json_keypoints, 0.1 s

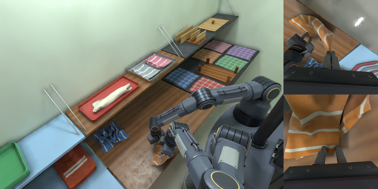R 424 260 14, -7 3 -100, 34 94 0, 26. L 301 351 222, 28 15 -95, -47 88 0, 2. Base. Camera 50 659 1013, 55 -48 -69, -72 -69 -10
{"right": {"points": [431.9, 256.2, 134.0, 416.2, 237.7, 14.2, 431.9, 281.5, 14.4]}, "left": {"points": [268.0, 332.7, 336.0, 296.1, 360.4, 222.1, 306.4, 341.0, 222.1]}, "base": [0.0, 0.0, 0.000]}

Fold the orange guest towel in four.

{"right": {"points": [432.2, 256.2, 132.1, 416.1, 237.4, 12.4, 431.8, 281.0, 12.4]}, "left": {"points": [268.2, 332.9, 336.0, 296.7, 359.7, 222.1, 306.1, 342.1, 222.0]}, "base": [0.0, 0.2, 0.000]}
